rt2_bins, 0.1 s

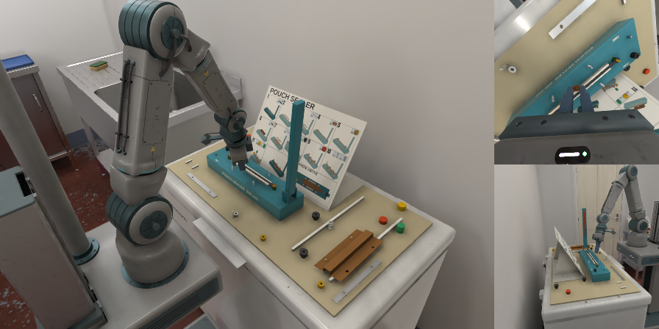R 443 144 117, 24 20 -95, 49 82 30, 12. Base. Camera -73 -601 764, 48 66 -58, 78 -62 -6

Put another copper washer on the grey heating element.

0 133 142 128 121 132 124 234 128 128 128
